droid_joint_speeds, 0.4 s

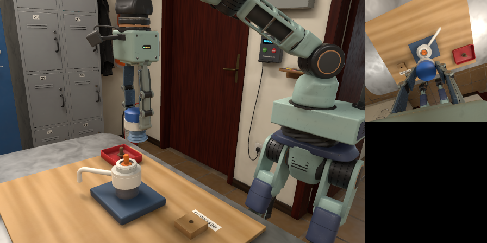R joints 40 58 61 60 -47 85 -164, 637 -140 220, -1 2 -100, -10 -99 -1, 58. Torso joints 416. Camera 977 363 408, -66 -69 -31, -73 68 4

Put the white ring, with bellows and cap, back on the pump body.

[-0.19, 0.18, -0.07, -0.32, -0.08, 0.03, -0.23, 0.64, 0.000]
